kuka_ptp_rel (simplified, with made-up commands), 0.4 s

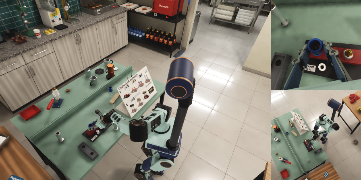R joints -81 60 -72 136 138 38 90, 541 119 83, 71 1 -70, 3 -100 1, 39. Torso joints 370. Base. Camera -18 810 1199, 21 -72 -66, -96 -30 1

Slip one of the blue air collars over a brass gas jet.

PTP_REL {A1 0.90, A2 2.52, A3 1.79, A4 -0.26, A5 2.98, A6 1.35, A7 -0.68}
GRIP(29.1)
